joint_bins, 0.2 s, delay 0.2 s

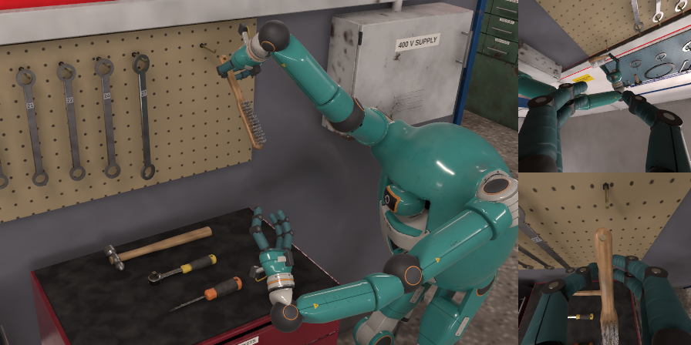R joints 142 0 73 48 50 105 -48, 528 -315 506, 1 -79 -61, -100 -1 -1, 15, tips 0 -15 145, 12 17 146, -12 17 146. L joints 86 16 -15 26 -23 96 -37, 605 -3 267, -25 -75 61, 86 11 49, 49, tips 0 34 145, 12 -32 147, -12 -33 147. Torso joints 428. Camera 1299 979 1007, -50 -73 -46, -84 54 4

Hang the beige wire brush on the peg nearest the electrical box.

131 136 128 120 128 128 127 0 128 128 128 128 128 128 128 128 128 128 128 128 128 128 128 128 101 128 128 128 128 128 128 128 128 128 128
